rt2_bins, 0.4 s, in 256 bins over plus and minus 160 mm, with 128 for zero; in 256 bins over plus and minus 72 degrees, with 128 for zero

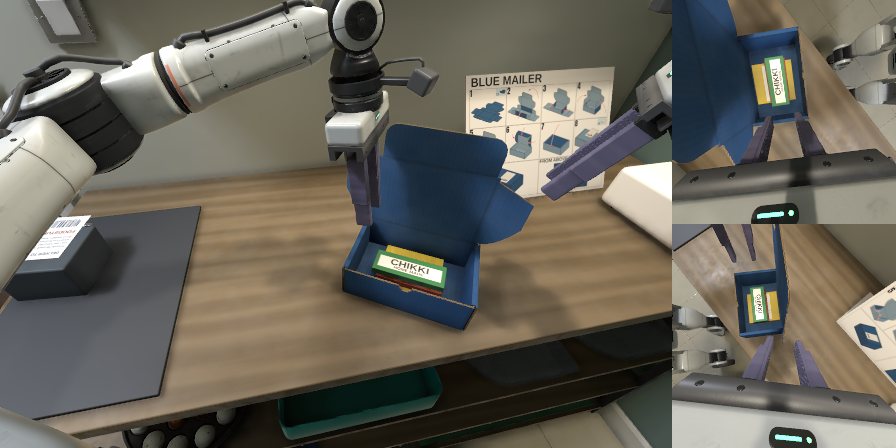R 593 -145 230, 7 41 -91, 96 -28 -5, 39. L 525 110 162, -1 -16 -99, -100 2 1, 40. Base. Head 20 42. Camera 148 29 470, 70 26 -67, 34 -94 0

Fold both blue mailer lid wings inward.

0 128 128 128 128 128 128 176 171 185 154 100 130 128 175 128 128 128 128 128
